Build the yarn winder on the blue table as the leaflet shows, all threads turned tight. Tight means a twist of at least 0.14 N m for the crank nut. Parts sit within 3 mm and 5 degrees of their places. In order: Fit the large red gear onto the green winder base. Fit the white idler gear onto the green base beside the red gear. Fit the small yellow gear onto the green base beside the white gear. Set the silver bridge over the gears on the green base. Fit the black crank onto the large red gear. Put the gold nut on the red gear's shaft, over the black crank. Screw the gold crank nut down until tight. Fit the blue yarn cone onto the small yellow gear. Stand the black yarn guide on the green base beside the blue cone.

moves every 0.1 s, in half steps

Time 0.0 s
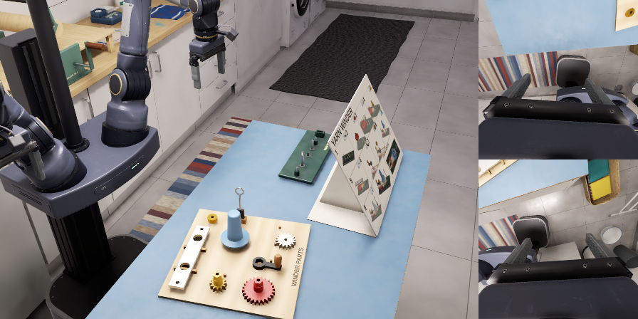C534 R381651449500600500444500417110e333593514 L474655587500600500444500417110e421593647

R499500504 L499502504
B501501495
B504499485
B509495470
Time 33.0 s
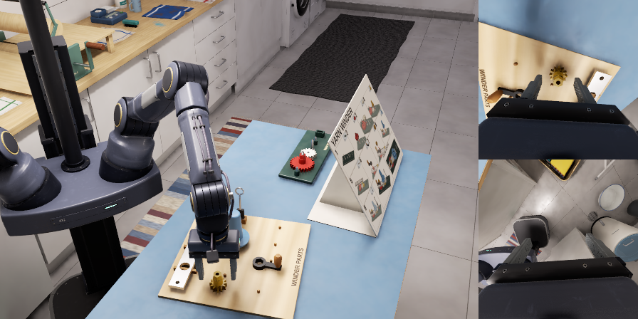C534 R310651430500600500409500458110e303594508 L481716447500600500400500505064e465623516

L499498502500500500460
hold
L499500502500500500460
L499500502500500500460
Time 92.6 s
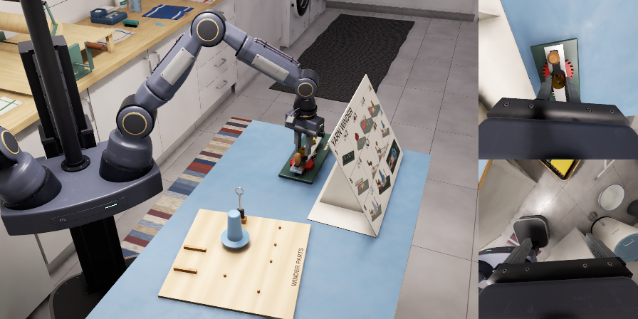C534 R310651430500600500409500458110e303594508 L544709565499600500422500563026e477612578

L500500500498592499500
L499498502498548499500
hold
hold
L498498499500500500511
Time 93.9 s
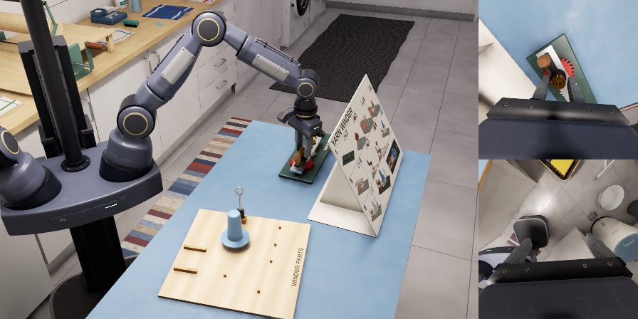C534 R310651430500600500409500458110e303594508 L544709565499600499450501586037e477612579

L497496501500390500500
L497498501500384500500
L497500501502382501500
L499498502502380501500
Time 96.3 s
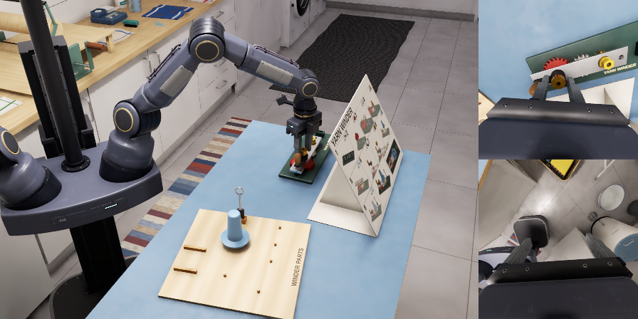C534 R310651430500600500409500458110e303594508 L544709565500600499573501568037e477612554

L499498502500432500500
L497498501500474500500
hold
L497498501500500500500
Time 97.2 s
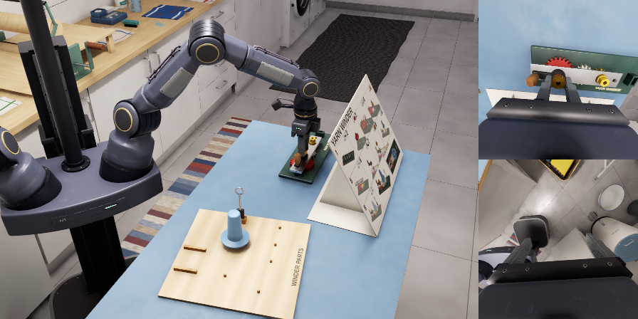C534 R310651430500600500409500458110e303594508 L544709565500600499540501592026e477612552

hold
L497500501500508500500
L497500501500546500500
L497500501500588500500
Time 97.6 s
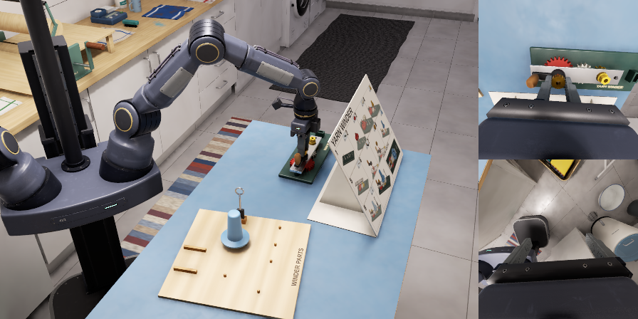C534 R310651430500600500409500458110e303594508 L544709565500600499545501589026e477612553

L497500501498610499500
L497500501498618499500
L497500501498616499500
L497500501498616499500
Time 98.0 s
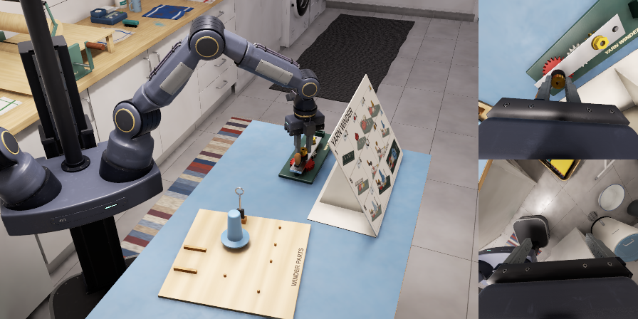C534 R310651430500600500409500458110e303594508 L544709564499600499595501532026e477611558

L497500501499616497500
L497500501499618497500
L497500501498616499500
L499500502500618500500
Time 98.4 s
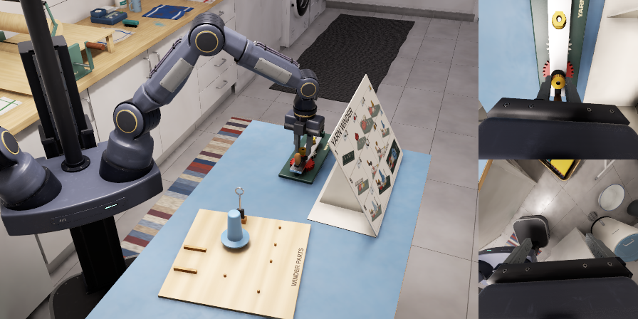C534 R310651430500600500409500458110e303594508 L544709565499600499582500443026e477610563

L499500502499616497500
L499500502499616497500
L499500502498614499500
L499500502498618499500
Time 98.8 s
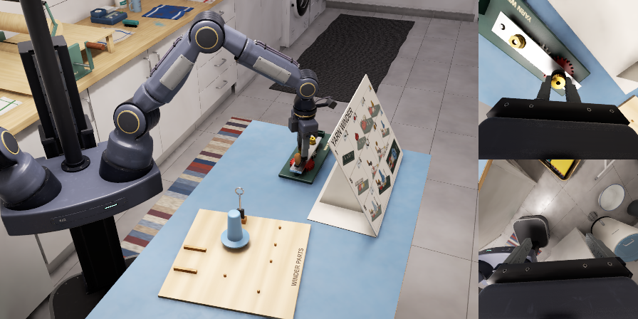C534 R310651430500600500409500458110e303594508 L544709565499600499524500403026e477610567

L499500502499616497500
L499500502499616497500
L500500500498618499500
L500500500498618499500
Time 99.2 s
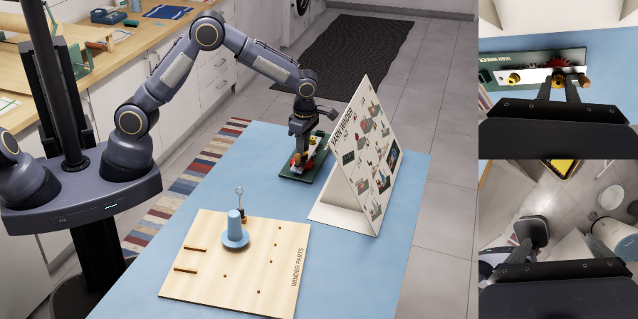C534 R310651430500600500409500458110e303594508 L544709565499600500437499423026e477611571

L500500500498618499500
L500500500498616499500
L498500499498618499500
L498500499498618499500
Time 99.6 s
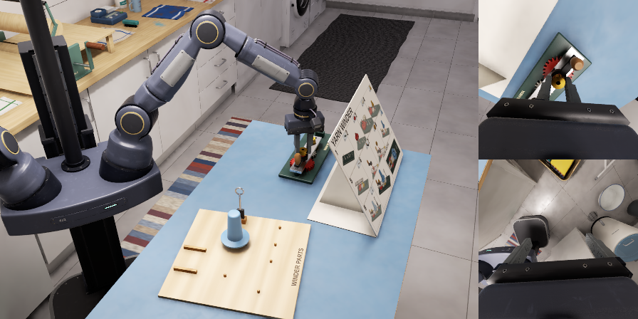C534 R310651430500600500409500458110e303594508 L544709565499600500400499495026e477611574

L498500499498618499500
L498500499498618499500
L498500499498616499500
L498500499498608499500
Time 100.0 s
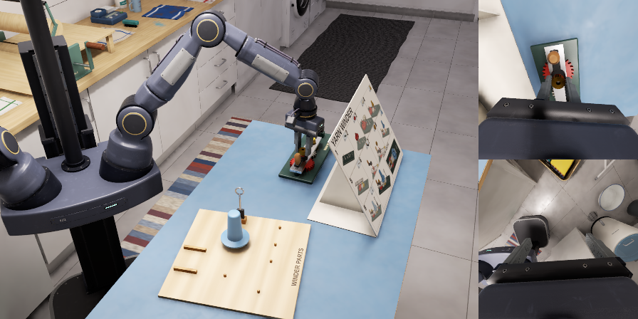C534 R310651430500600500409500458110e303594508 L544709565499600500422500563026e477612578

L498500499498572499500
L498500499498530499500
hold
hold
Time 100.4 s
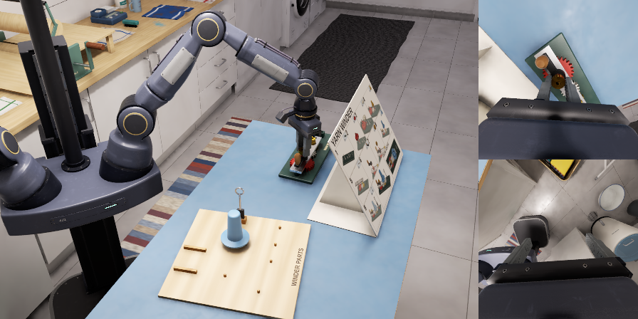C534 R310651430500600500409500458110e303594508 L544709565499600500455500589026e477612579

L498500499498500499511
hold
hold
hold
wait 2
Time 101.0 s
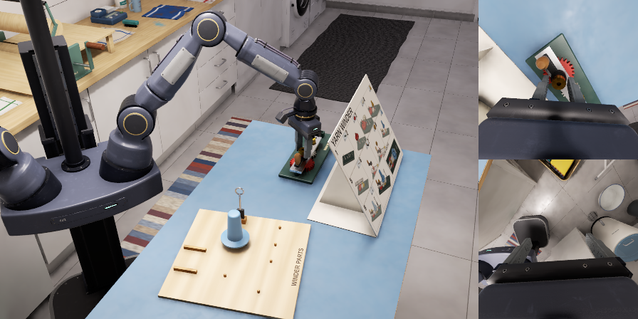C534 R310651430500600500409500458110e303594508 L544710564499600499455500589037e477612579

L499496504500492500500
L499498504500452500500
L497498501500410500500e500498494
L498498499500390500500
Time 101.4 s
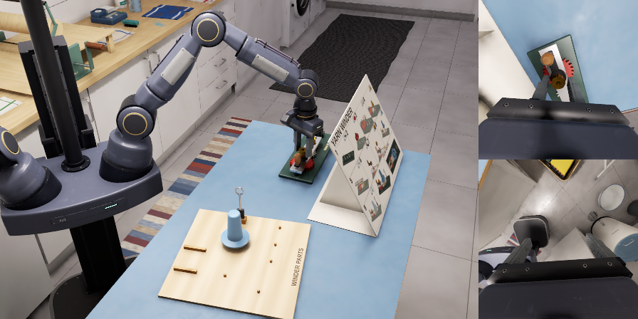C534 R310651430500600500409500458110e303594508 L544709565500600499436500577037e477612578

L498498499500386500500
L499498502500384500500
L497498501499384502500
L497498501499384502500
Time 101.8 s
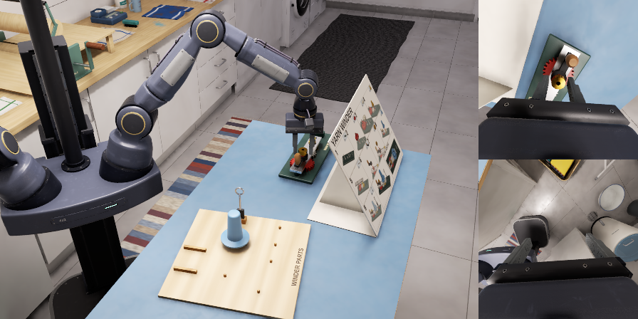C534 R310651430500600500409500458110e303594508 L544709565500600499400500496037e477611575

L497498501500382500500
L497498501502382501500
L497498501499384502500
L497500501499384502500
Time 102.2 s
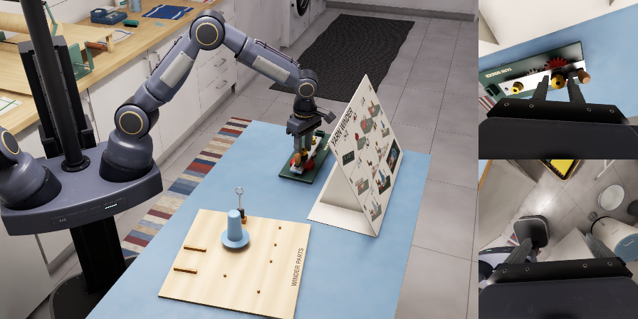C534 R310651430500600500409500458110e303594508 L544709564499600499436499424037e477611571

L499500502500384500500
L498498499502384501500
L497498501500384500500
L497498501500384500500
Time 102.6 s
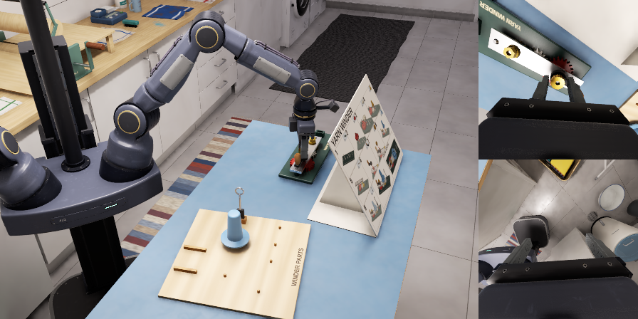C534 R310651430500600500409500458110e303594508 L544709564499600499502500400037e477610567

L499498502499382502500
L500498500499384502500
L499498502500384500500
L497498501500384500500
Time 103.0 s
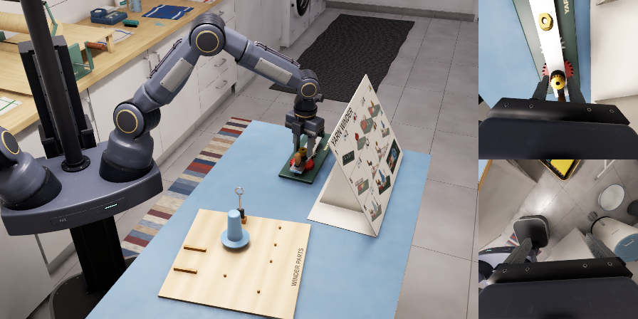C534 R310651430500600500409500458110e303594508 L544709564499600499576500434037e477611562

L497498501500384500500
L497498501500384500500
L497498501500382500500e502502482
L499498502499382502500
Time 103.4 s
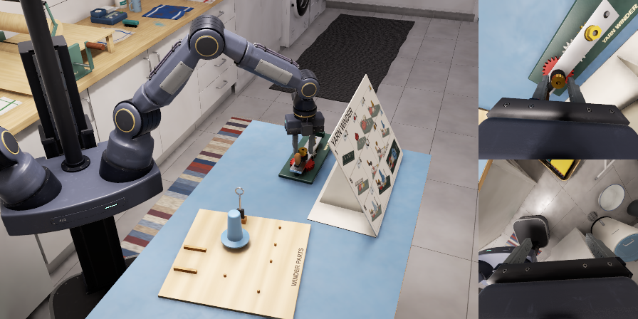C534 R310651430500600500409500458110e303594508 L544709564500600499599500511037e477611558

L499500502499382502500
L499500502502384501500
L497498501502392501500
L497498501500432500500
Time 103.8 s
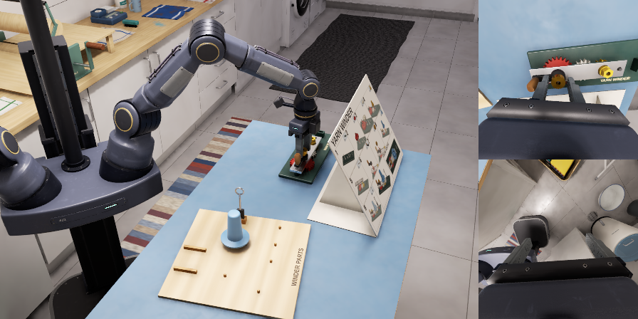C534 R310651430500600500409500458110e303594508 L544709564499600499551501586037e477612553

L497498501500472500500
hold
hold
L499498502500502500463
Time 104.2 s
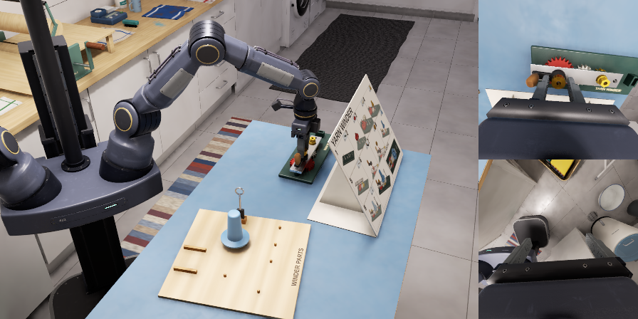C534 R310651430500600500409500458110e303594508 L544709564499600499540501592037e477612552

hold
hold
hold
hold
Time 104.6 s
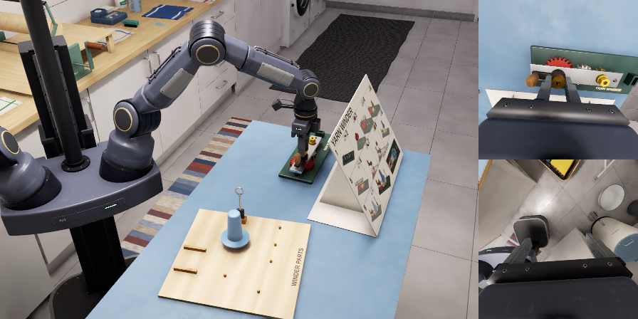C534 R310651430500600500409500458110e303594508 L544709565499600499541501591026e477612552

hold
L497500501500506500500
L497500501498544499500
L497500501498586499500
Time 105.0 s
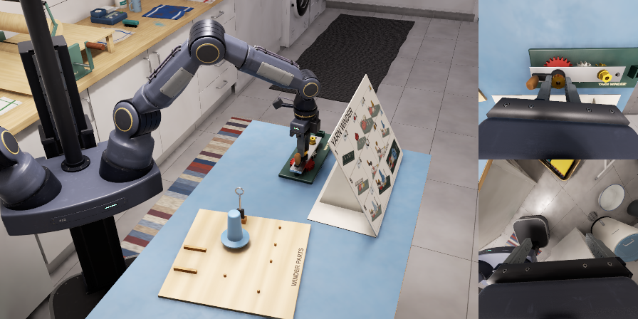C534 R310651430500600500409500458110e303594508 L544709565500600499558501581025e477612553

L497500501498608499500
L497500501500610500500
L497500501500616500500
L497500501498614499500
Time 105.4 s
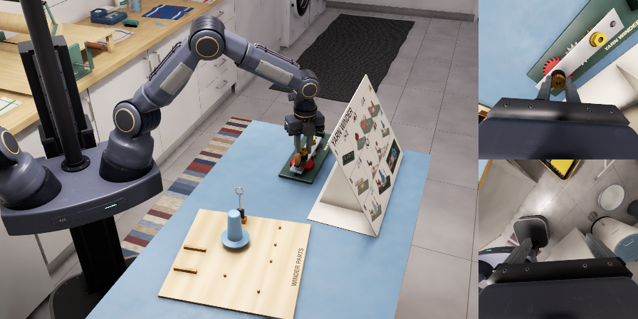C534 R310651430500600500409500458110e303594508 L544709564499600500599501515025e477611558

L497500501498612499500
L497500501498612499500
L497500501499614497500
L499500502499612497500
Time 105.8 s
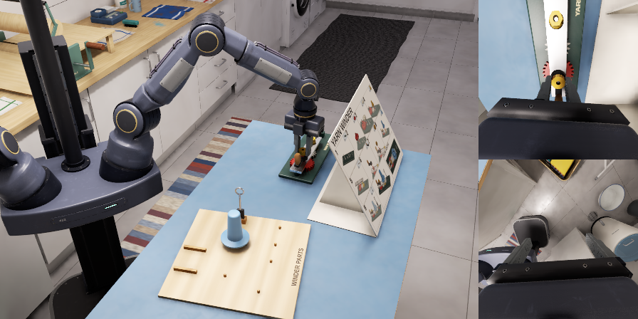C534 R310651430500600500409500458110e303594508 L544709564499600499580500440025e477610562

L499500502499614497500
L499500502500614500500
L499500502498614499500
L499500502498614499500
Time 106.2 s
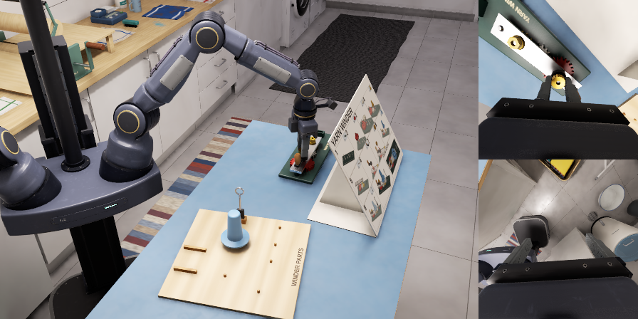C534 R310651430500600500409500458110e303594508 L544709565499600499510499401025e477610567

L499500502499614497500
L500500500499612497500
L500500500498612499500
L500500500498612499500
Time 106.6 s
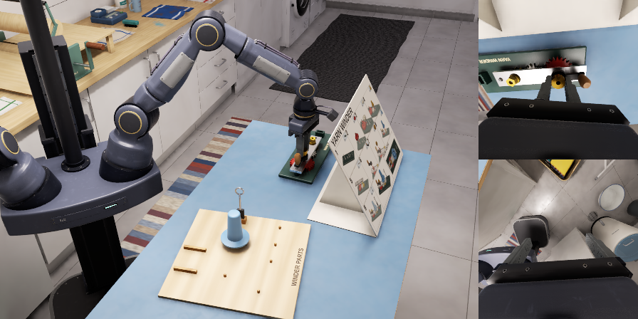C534 R310651430500600500409500458110e303594508 L544709565499600499444499417025e477611570

L500500500498612499500
L500500500498612499500
L500500500498594499500
L498498499498574499500
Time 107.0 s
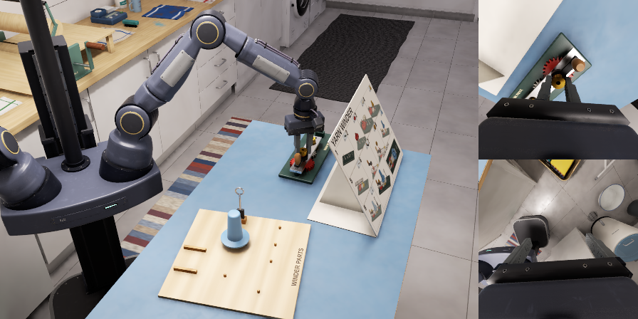C534 R310651430500600500409500458110e303594508 L544709565499600499401499483025e477611574

L498500499498564499500
L498500499498564499500e501502517
L498500499498562499500
L497500501500562500500
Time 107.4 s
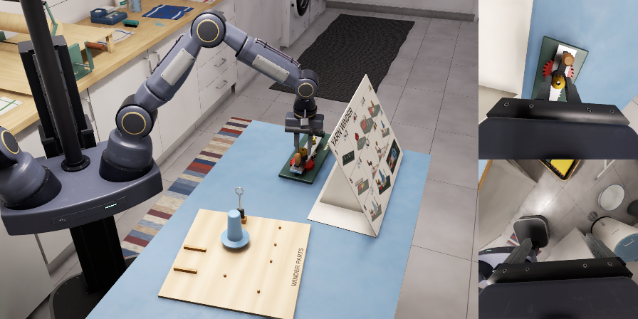C534 R310651430500600500409500458110e303594508 L544709565499600499404500527026e477611576

L499498502501564498500
L499498502501558498500
L499498502500538500500
hold
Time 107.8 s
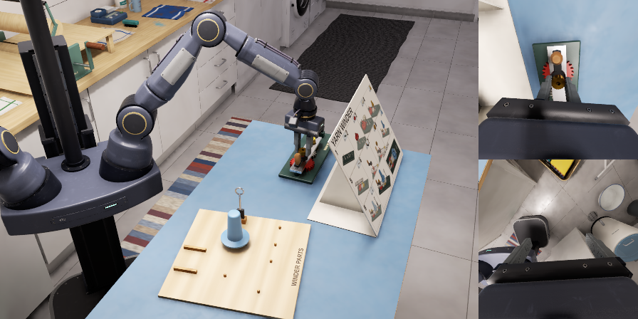C534 R310651430500600500409500458110e303594508 L544709565499600499417500556026e477612578

hold
hold
L499498502498502499519
hold
hold
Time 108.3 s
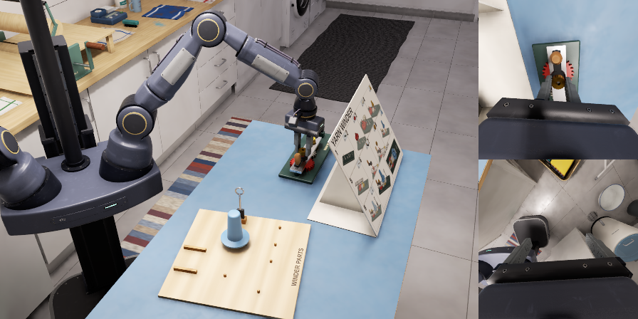C534 R310651430500600500409500458110e303594508 L544709565499600499417500556026e477612578

L499498502501502498500
hold
hold
L497492501
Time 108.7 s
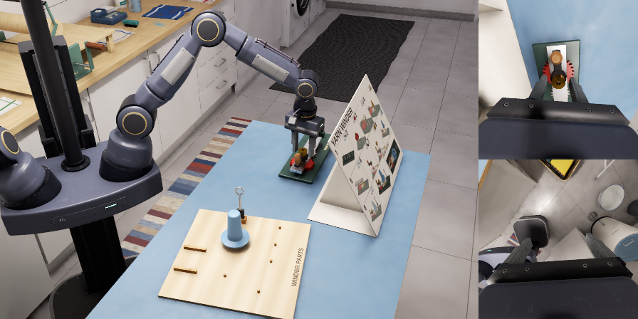C534 R310651430500600500409500458110e303594508 L544709565500600499418500557045e477612578

L497482501
L495464496
L489448488
L477436468500496500500
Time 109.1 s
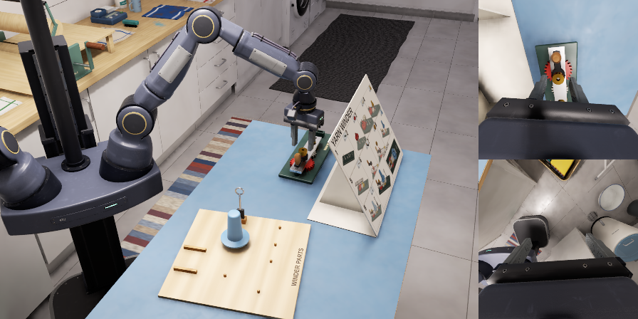C534 R310651430500600500409500458110e303594508 L543701563500600499418500557045e474609578

L460438441500492500500
L448448419500490500500
L442460411500488500500
L439468406500488500500
